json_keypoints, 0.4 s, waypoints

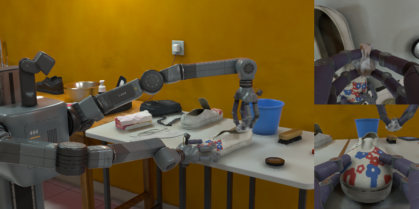R 485 610 885, 7 100 -7, 100 -7 0, 54, tips 22 -40 175, 22 34 175, -22 61 176, -22 -64 176. L 597 761 979, 1 0 -100, 92 -40 1, 14, tips 22 17 175, 22 -17 175, -22 -20 176, -22 19 175. Camera 1539 -952 1545, -63 74 -23, 76 65 -2
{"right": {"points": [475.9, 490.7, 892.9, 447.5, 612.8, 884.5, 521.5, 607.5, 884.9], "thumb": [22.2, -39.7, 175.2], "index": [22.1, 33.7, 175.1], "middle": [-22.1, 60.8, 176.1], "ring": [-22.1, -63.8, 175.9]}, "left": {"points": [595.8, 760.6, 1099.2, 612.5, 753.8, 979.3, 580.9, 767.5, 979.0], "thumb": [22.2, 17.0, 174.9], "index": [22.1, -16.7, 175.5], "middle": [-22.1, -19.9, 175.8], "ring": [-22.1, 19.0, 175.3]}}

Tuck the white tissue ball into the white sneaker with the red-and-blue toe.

{"right": {"points": [475.5, 491.0, 892.7, 454.4, 612.5, 884.2, 513.7, 608.3, 884.4], "thumb": [22.1, -37.7, 174.8], "index": [22.1, 25.9, 172.9], "middle": [-22.1, 45.6, 176.1], "ring": [-22.1, -47.2, 176.0]}, "left": {"points": [528.6, 810.1, 1099.7, 538.5, 807.8, 979.7, 518.7, 812.3, 979.7], "thumb": [22.2, 9.9, 172.2], "index": [22.1, -5.4, 170.9], "middle": [-22.1, -7.5, 171.3], "ring": [-22.1, 7.3, 170.9]}}
